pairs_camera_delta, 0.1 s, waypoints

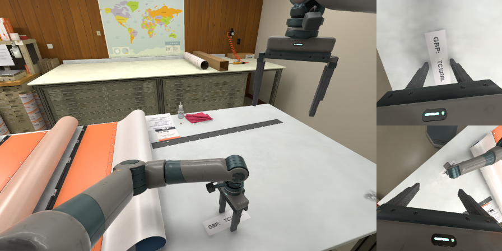R 251 -53 487, 0 88 48, -87 -23 43, 128. L 155 367 718, 0 88 48, -38 -44 81, 71. Head 29 29. Camera 680, 0 -88 -48

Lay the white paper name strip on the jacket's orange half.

R: position x=+0 y=+0 z=+2 | L: position x=+0 y=+3 z=+2 rotation rx=+0.1 ry=-0.1 rz=-0.9 grip=+1 | head pan=+0.5 tilt=+0.7
